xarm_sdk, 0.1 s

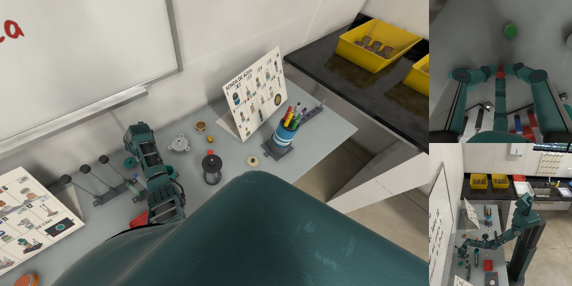R 563 -214 847, 0 -1 -100, -100 -6 0, 13, tips 0 -15 153, 13 8 153, -13 8 153. Base. Head -56 57. Camera 70 -58 1593, 31 -45 -84, -83 -56 0
arm.set_servo_cartesian([563.2, -214.5, 846.7, -179.8, -0.3, -86.3])
arm.set_gripper_position(76)
arm.move_thumb(0.0, -14.8, 152.7)
arm.move_index(13.0, 7.5, 153.0)
arm.move_middle(-13.0, 7.5, 153.0)
base.move(0.0, 0.0, 0.0)
head.move(-55.6, 57.3)

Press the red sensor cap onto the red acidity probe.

arm.set_servo_cartesian([544.4, -231.1, 877.6, -179.8, -0.3, -88.3])
arm.set_gripper_position(0)
arm.move_thumb(0.0, 2.2, 142.7)
arm.move_index(-9.0, -4.5, 138.0)
arm.move_middle(9.0, -4.5, 138.0)
